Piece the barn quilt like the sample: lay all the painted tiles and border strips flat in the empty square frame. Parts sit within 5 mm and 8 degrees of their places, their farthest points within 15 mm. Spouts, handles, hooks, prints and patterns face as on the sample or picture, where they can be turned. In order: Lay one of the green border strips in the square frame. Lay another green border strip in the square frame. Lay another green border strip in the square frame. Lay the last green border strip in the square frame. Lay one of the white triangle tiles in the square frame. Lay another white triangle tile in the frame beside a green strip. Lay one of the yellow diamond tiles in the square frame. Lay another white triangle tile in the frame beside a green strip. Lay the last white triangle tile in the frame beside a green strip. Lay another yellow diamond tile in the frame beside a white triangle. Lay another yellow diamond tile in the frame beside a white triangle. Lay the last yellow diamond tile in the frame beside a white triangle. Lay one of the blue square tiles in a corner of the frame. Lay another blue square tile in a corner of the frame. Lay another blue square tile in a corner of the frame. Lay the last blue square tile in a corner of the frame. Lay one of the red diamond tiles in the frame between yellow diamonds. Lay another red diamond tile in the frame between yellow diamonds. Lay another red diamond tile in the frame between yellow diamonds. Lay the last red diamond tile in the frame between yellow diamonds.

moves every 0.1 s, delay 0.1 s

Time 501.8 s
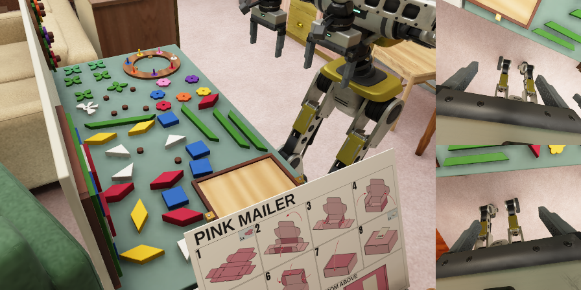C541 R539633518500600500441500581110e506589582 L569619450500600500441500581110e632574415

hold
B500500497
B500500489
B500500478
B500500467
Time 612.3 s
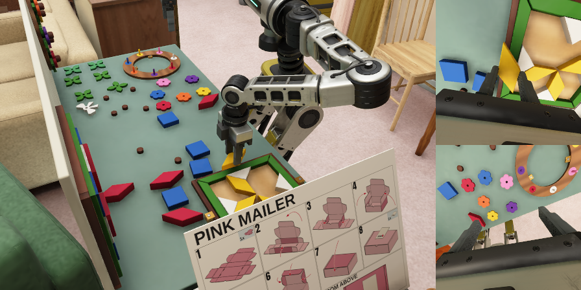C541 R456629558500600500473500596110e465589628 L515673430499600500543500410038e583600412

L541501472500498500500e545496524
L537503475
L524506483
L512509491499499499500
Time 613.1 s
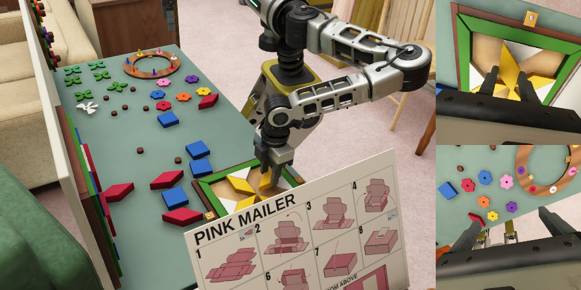C541 R456629558500600500473500596110e465589628 L536676415500600499546499411038e604597423

L497502504
L498502503500499500500
L499504501
L500509500
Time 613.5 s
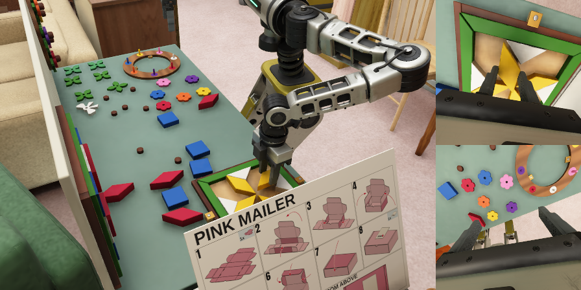C541 R456629558500600500473500596110e465589628 L535677416500600499547499412038e603597423

L500513500
L501512499500501500500
L502508498500502501500
L501504499
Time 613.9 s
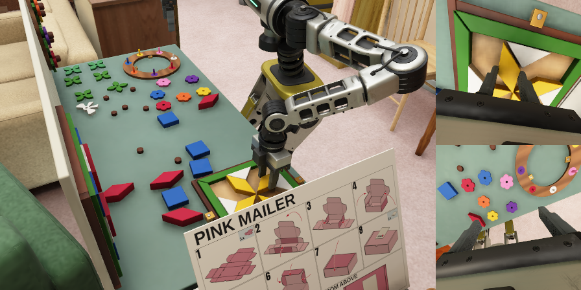C541 R456629558500600500473500596110e465589628 L535681416500600499547499412038e601597421

L501502500500500500510
L500501500500500499505
hold
hold
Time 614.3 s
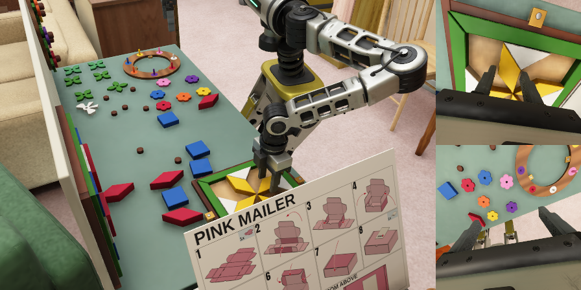C541 R456629558500600500473500596110e465589628 L536683416500600499546500411043e601597421

L500499500
L500493500
L499486502
L491482509
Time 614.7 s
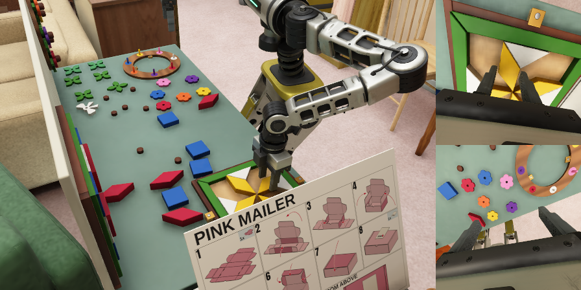C541 R456629558500600500473500596110e465589628 L536680416500600499546499411043e601597422

L482482518500499500522e493507494
L472488528
L465495535500499500500
L463499538
